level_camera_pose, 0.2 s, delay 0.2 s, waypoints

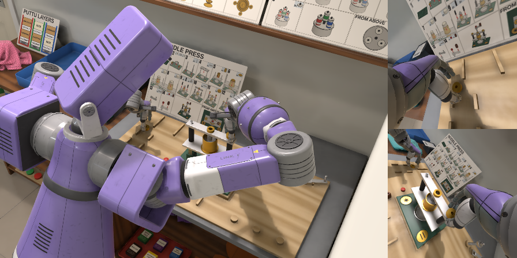R 124 867 981, 1 100 -1, -1 1 100, 31, tips 15 24 125, 24 70 126, 6 70 125, -10 40 66. L -191 1051 1260, 0 100 0, -13 0 -99, 54, tips 15 -12 125, 23 -81 126, 7 -81 126, -10 -41 66. Base. Camera 1100, 0 65 76, 100 -1 0
R531717495501600499499501600031t500500500i500500500m500500500r500500500 L452763565500600500487500401054t500500500i500500500m500500500r500500500 B500500500

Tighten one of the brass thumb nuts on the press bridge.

R531717496499600500452500588031 L452763565500600500486500401054
